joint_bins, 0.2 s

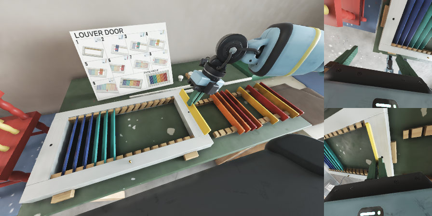R joints 137 60 -103 116 -68 71 52, 451 -215 937, -3 37 -93, 0 -93 -37, 5. L joints 148 79 -90 131 113 -107 55, 341 351 1029, 0 0 -100, 0 -100 0, 110. Torso joints 362. Base. Camera 203 -21 1258, 61 -18 -77, -28 -96 0

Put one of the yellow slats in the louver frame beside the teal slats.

119 104 133 125 132 105 143 0 128 128 128 128 128 128 128 255 128 128 128 128
